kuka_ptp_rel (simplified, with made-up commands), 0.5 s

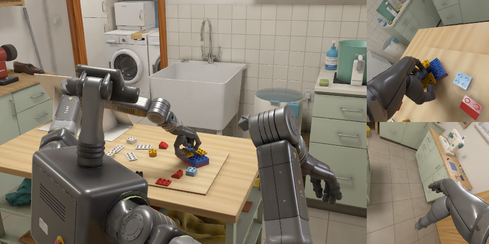R joints 145 89 -78 122 95 -111 42, 330 -407 232, 0 0 -100, 98 -20 0, 96, tips 15 -12 123, 21 106 124, 4 106 125, -13 107 122, -28 104 102. L joints 133 52 -121 112 75 -55 59, 549 213 45, 0 -1 -100, -99 12 0, 16, tips 17 -25 107, 17 -67 107, 6 -46 63, -10 -42 56, -22 -41 51. Torso joints 166. Base. Camera -296 -776 687, 60 71 -36, 76 -65 -3

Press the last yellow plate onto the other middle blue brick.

L: PTP_REL {A1 -1.19, A2 0.21, A3 -0.08, A4 -0.35, A5 0.18, A6 0.57, A7 0.32}
L: GRIP(1.2)
L: SET_ring({ring_x 0.5, ring_y -1.4, ring_z -1.5})
